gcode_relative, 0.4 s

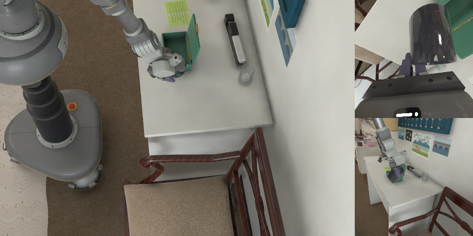R 541 -191 131, 37 3 -93, 43 88 20, 13. Camera 446 -1078 1487, 6 47 -88, 99 -11 1

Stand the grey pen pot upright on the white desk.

G91 G1 X4.8 Y-23.9 Z-5.7 A-11.9 B-10.3 C7.1 S0.1
